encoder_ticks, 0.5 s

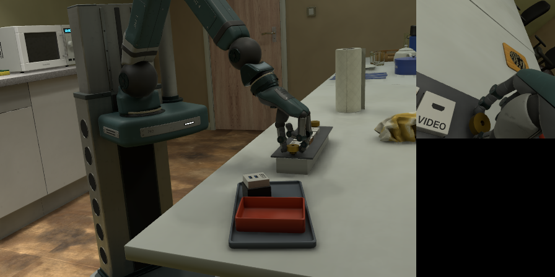R joints -10 21 117 5 0, 583 103 59, 0 0 -100, 99 16 0, 9, tips 7 29 125, 24 62 126, 7 44 70. Torso joints 470. Base. Camera 1216 -566 318, -80 55 -24, 58 81 -8
1940,2285,3385,2103,2051,9,7,29,125,24,62,126,7,44,70,470,0,0,2048

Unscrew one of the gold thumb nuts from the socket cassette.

1939,2285,3384,2103,2052,5,-3,31,125,34,61,126,7,44,70,470,0,0,2048
